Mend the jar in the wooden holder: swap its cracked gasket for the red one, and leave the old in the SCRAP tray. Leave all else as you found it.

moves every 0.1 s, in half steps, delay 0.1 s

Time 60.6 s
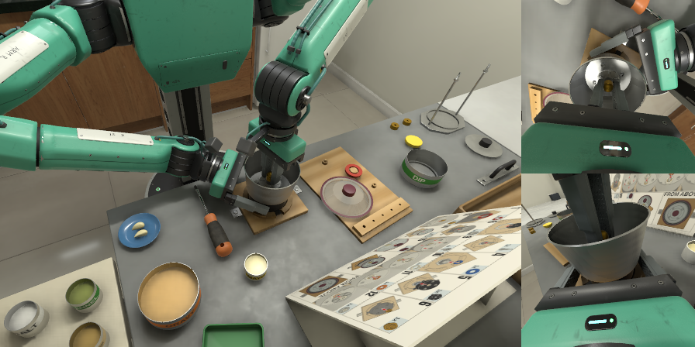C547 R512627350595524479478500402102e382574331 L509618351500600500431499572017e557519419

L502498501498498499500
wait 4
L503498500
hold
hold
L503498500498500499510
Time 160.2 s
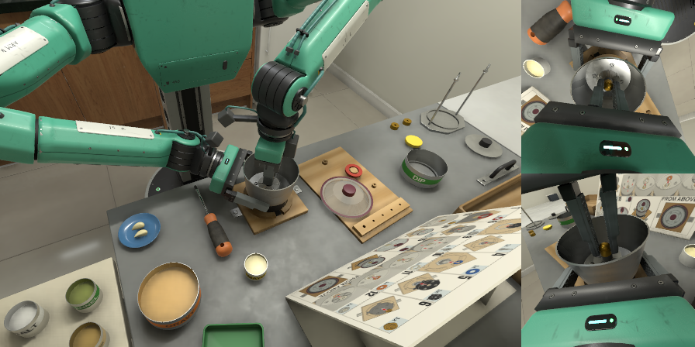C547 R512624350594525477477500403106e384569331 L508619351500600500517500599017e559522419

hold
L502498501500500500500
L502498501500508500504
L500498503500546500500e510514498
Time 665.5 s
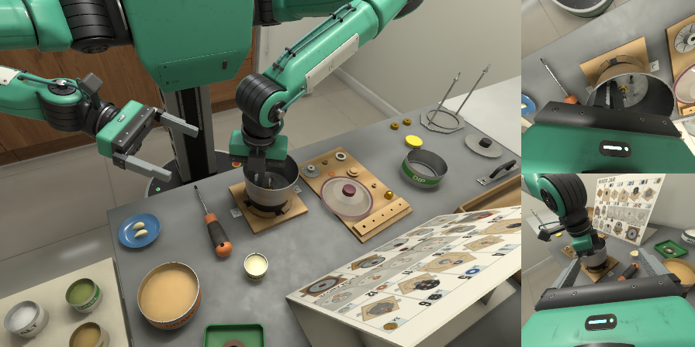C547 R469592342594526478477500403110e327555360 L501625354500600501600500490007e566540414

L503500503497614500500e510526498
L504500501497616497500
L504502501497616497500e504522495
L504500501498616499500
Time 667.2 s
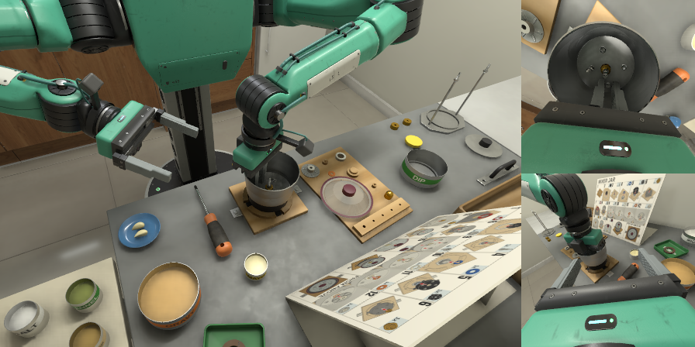C547 R469592342594526478477500403110e327555360 L501626353500600501442501418014e571552413

L504476501500494500500e499484504
L503480503500454500500e497480503
L500490503500412500500e494482500
L500498503500390500500e493482499
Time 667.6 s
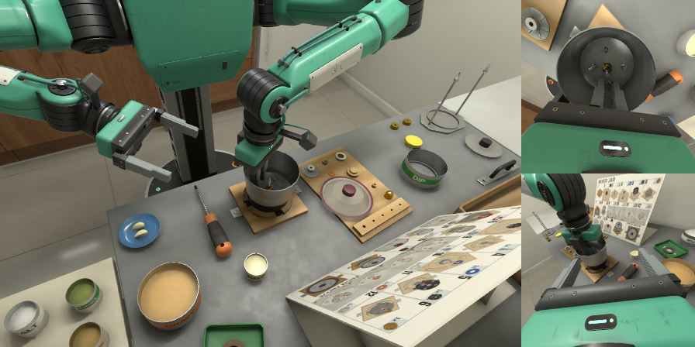C547 R469592342594526478477500403110e327555361 L502622353500600501454501411014e571549414

L502498501498386499500
L500496503498386499500e492478501
L500498503500386500500
L500498503499386502500e489478501
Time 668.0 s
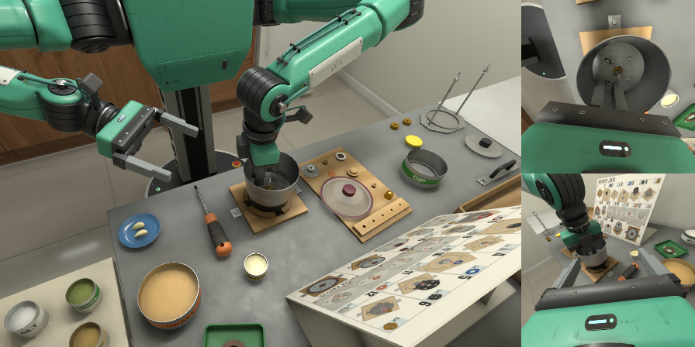C547 R469592342594526478477500403110e327554360 L502622353500600500523500403014e569544414

L500500503500386500500
L500498503500384500500e487476500
L502498501500384500500e484472500
L500498503499386502500
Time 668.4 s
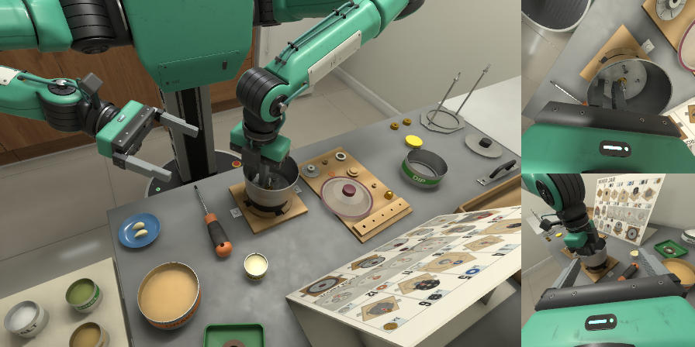C547 R469592342594526478477500403110e327554361 L502622353500600500592500461014e567539415

L500498503499386502500e484474500
L500496503500386500500
L500496503500386500500e477470499
L500498503500386500500
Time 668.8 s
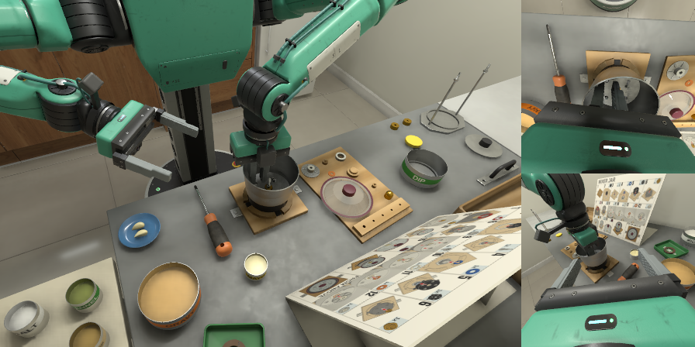C547 R469592342594526478477500403110e327554360 L502622353500600500590500543014e564533415

L500498503499386502500e473468501
L502498501499386502500
L500500503500394500500e470468498
L497512503500432500500
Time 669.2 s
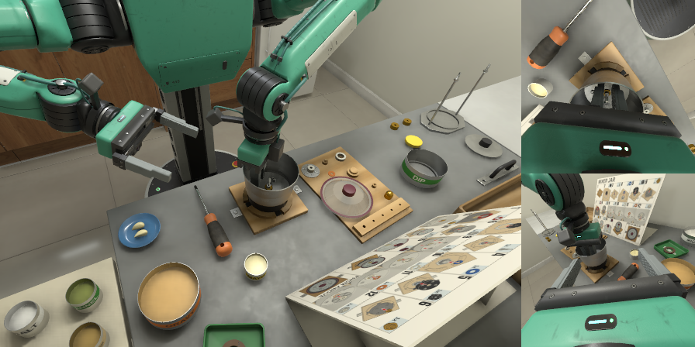C547 R469592342594526478477500403110e327555361 L502622353500600500528500596014e559525416

L496520502
L499518504
hold
hold
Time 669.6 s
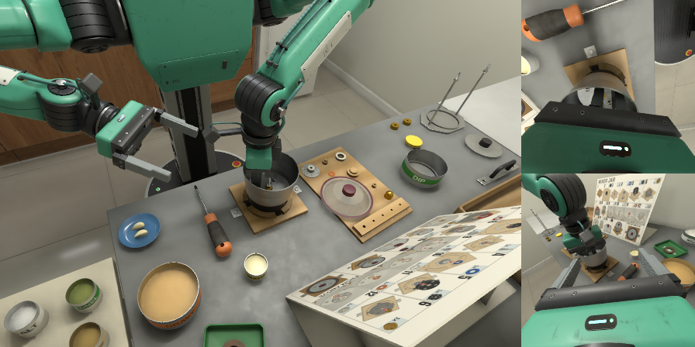C547 R469592342594526478477500403110e327554360 L501626353500600500499500600014e555524415

hold
L499498502500500500486
hold
L500498503
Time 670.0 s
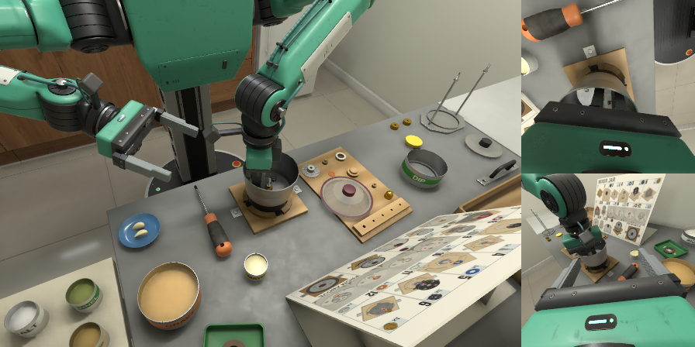C547 R469592342594526478477500403110e327554360 L501626354500600500499500600008e555524415

hold
L500498503500526500500
L500498503500570500500e518524497
L500498503499602502500
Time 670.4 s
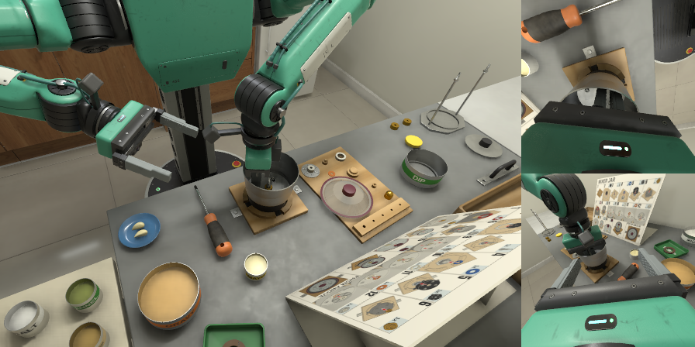C547 R469592342594526478477500403110e327554360 L501626354500600500506500600007e556525415

L500498503499612502500e528538498
L502498501500612500500
L500498503500612500500e519536495
L500498503500614500500
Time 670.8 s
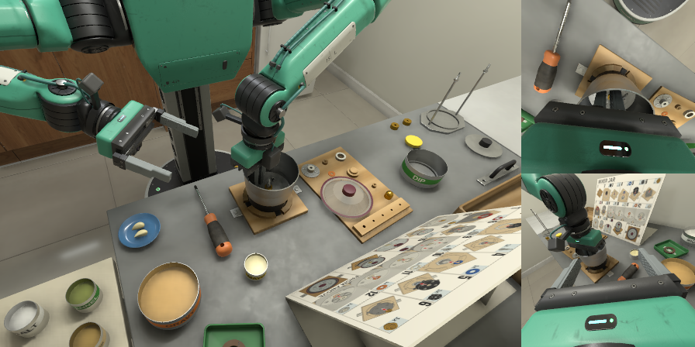C547 R469592342594526478477500403110e327554360 L501626354500600500574500567007e562532414

L500500503498616499500e517532496
L502500501497616500500
L502500501497616500500e513528497
L502500501498616499500
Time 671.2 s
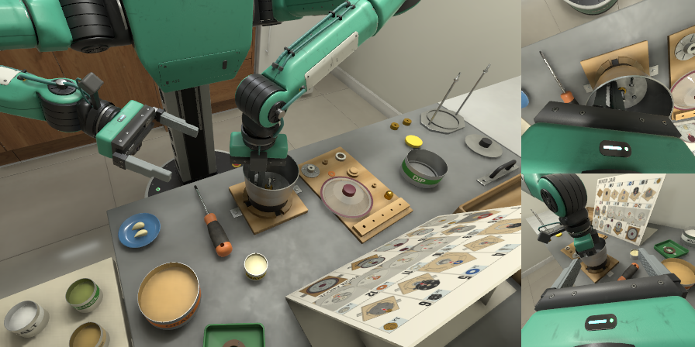C547 R469592342594526478477500403110e327554360 L501625354500600501600500490007e566539414

L502500504498616499500e508526496
L504500501498616499500
L506500502498616499500e507520498
L506500502497616497500
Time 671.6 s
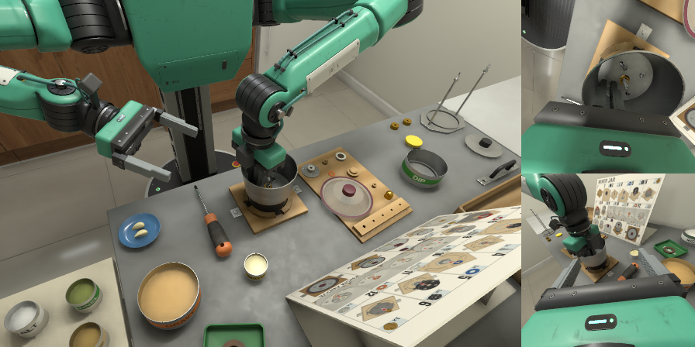C547 R468592342594526478477500403110e327554361 L501625354499600501559502419007e569544414

L504502501497616497500e505522497
L504502498496616499500
L502500501498616499500e504516498
L500500503500590500500
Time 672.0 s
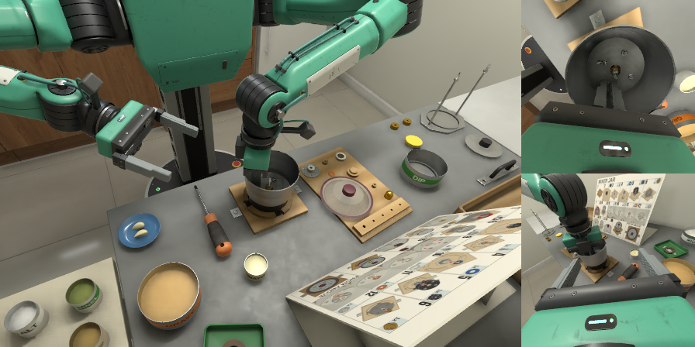C547 R469592342594526478477500403110e327554360 L501625354500600500480500402007e570549414

L500500503500546500500
hold
L500500503
hold
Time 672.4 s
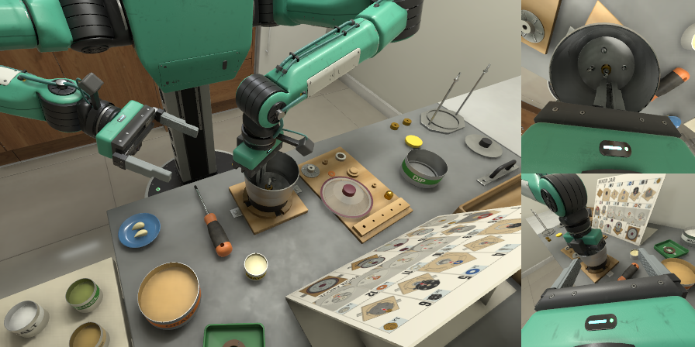C547 R469592342594526478477500403110e327555361 L501625354500600501442501418007e571551413

L500500503500500500510
L500500503500500500507
hold
hold
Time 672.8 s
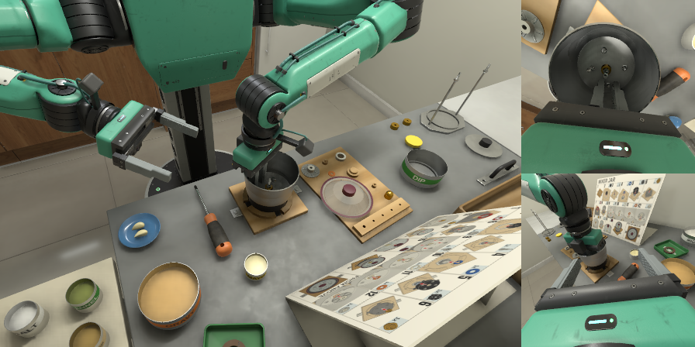C547 R469592342594526478477500403110e327555361 L501626354500600501442501418014e571551413

L500498503500478500500
L500498503500440500500e496490499
L500498503498410499500
L500498503498400499500e493484499
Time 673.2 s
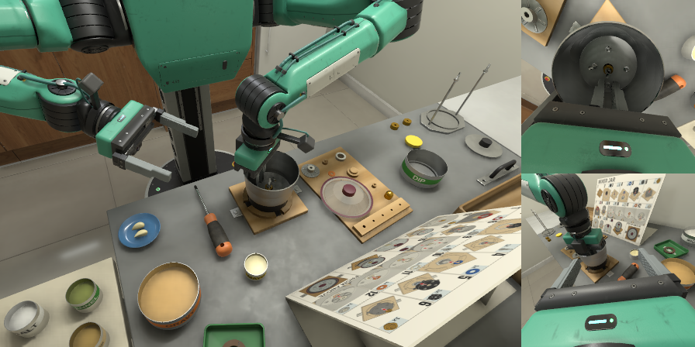C547 R469592342594526478477500403110e327554361 L501626354500600501459501409014e570550413

L500498503500422500500
L500498503499462502500
L500498503499490502500
L500498503
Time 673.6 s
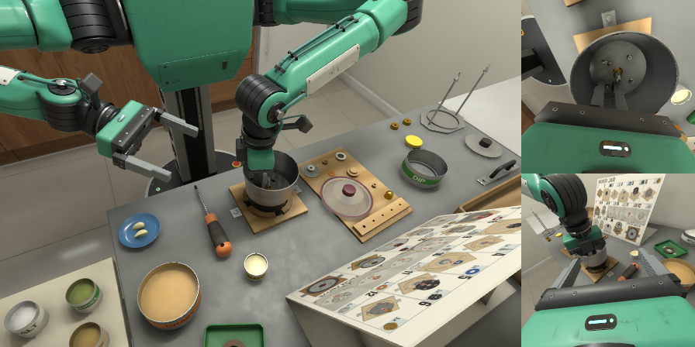C547 R469592342594526478477500403110e327555361 L501626354500600500511500401014e570547414

hold
L500498503500500500486
hold
hold
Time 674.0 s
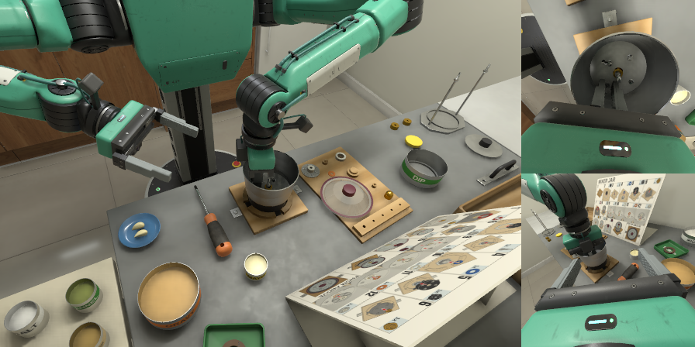C547 R469592342594526478477500403110e327555361 L501626354500600500512500401008e570547414

hold
L500498503500506500500
L500498503500540500500e498508496
L502498501500578500500
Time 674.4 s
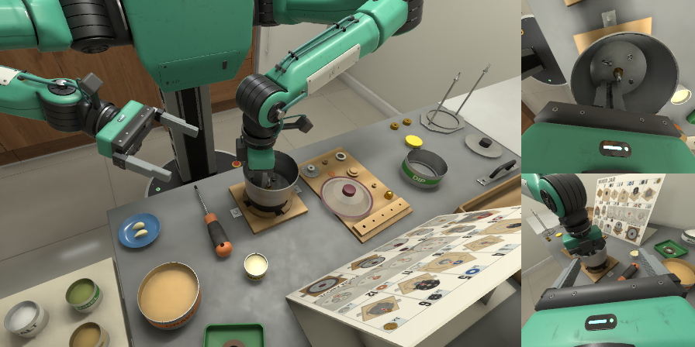C547 R469592342594526478477500403110e327555361 L501626354500600500510500401007e570547414

L502500501500598500500e503516497
L500500503500594500500
L500500503500560500500
hold
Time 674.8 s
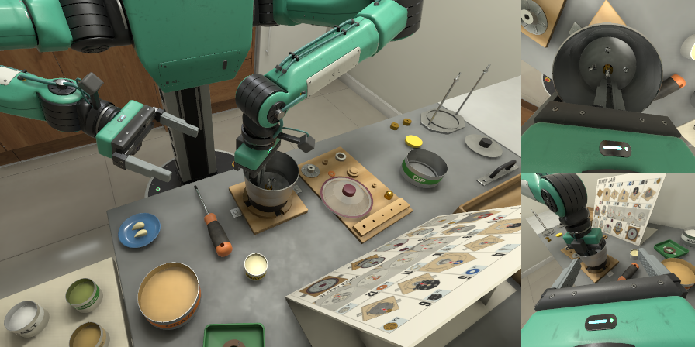C547 R469592342594526478477500403110e327554360 L501625354500600500446501416007e570550413

hold
hold
L500500503499500502510
L500500503499500502507
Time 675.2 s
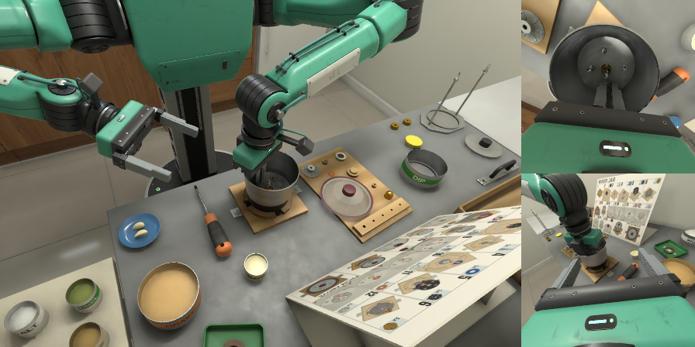C547 R469592342594526478477500403110e327555361 L501625354500600501442501418007e571551413

hold
hold
L503480503
L510446503
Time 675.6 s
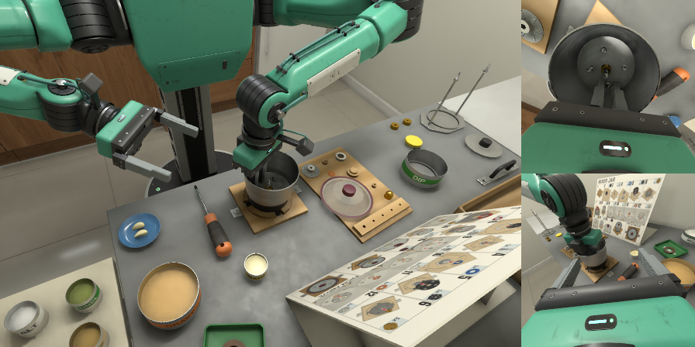C547 R469592342594526478477500403110e327555361 L501626354500600500442500418014e571551414

L529438512500500500505e516470524
L556462524e535480540
L559490526500476500500e536492538
L534498516500432500500e516490521
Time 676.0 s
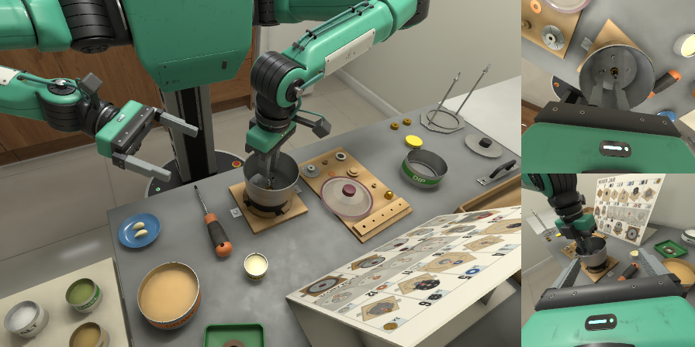C547 R468592342594526478477500403110e327555360 L507616356500600500442500418019e575546419

L508498506500398500500e496482505
L497498500501388498500e490478499
L499498502500386500500
L500498503500386500500e490478499
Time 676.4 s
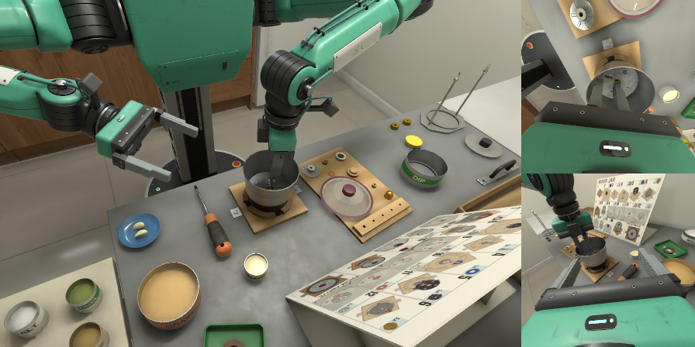C547 R468592342594526478477500403110e327555361 L511616357500600500512500401019e577542422

L502498504500386500500
L502498501500386500500e487474500
L499498502500386500500
L500498503500386500500e484474500
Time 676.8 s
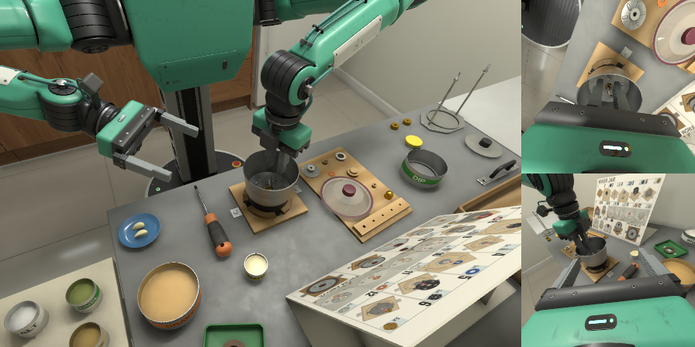C547 R469592342594526478477500403110e327555361 L512616357500600500582500442019e575537423

L500498503500386500500
L502498501500386500500e484474500
L500498503499386502500e482470500
L500498503499388502500
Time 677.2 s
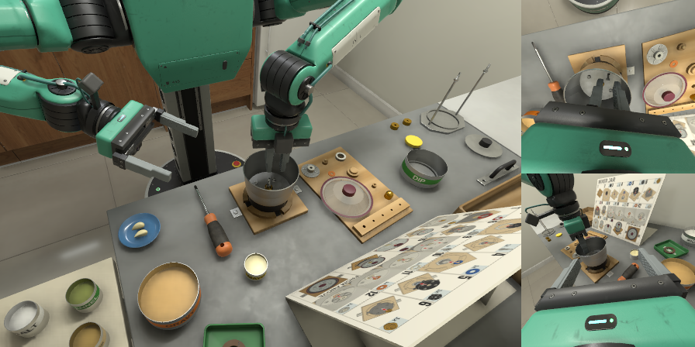C547 R469592342594526478477500403110e327555361 L512616357500600500599500512019e571531423

L500498503500388500500e476468501
L502498501500386500500
L500498503500386500500e472464500
L500498503500386500500
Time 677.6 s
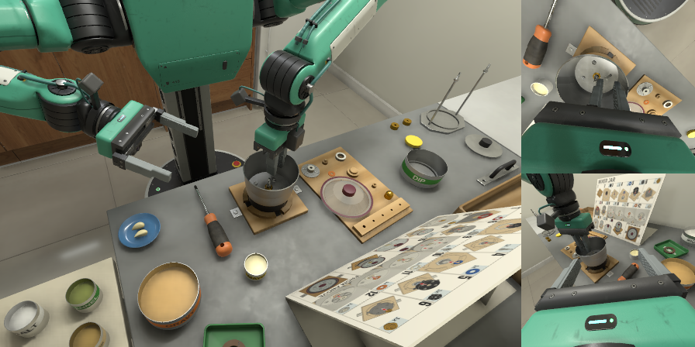C547 R469592342594526478477500403110e327555361 L512617357500600500550500587019e567524423

L500496503500386500500e466464500
L500498503499386502500
L500504503499412502500e469474497
L502514504500456500500
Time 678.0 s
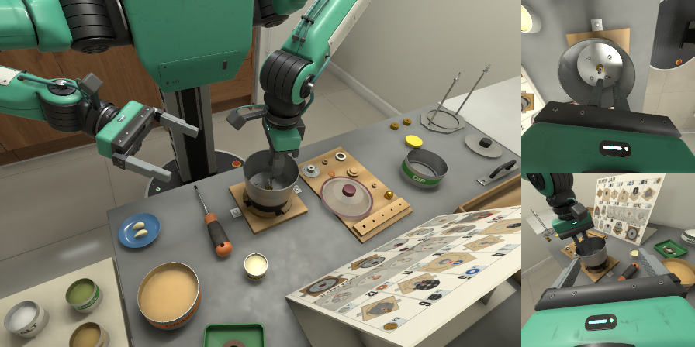C547 R469592342594526478477500403110e327555361 L511616357500600500471500596019e560516424

L502522501500488500500
L502526501
L503518503
hold
